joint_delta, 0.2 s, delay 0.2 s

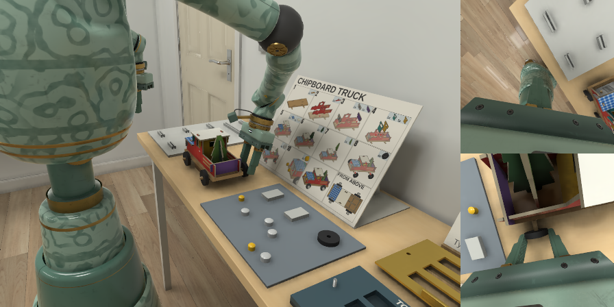R joints 67 31 -111 68 117 -69 77, 403 -220 30, -28 12 -95, 40 92 -1, 43. L joints 46 46 -74 118 89 -109 -57, 333 191 145, 0 2 -100, 34 -94 -2, 0. Torso joints 465. Base. Camera -312 -755 450, 71 59 -39, 64 -77 0

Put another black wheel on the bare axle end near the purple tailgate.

R501501499506497502505490 L500500500500500500500501 B500500500
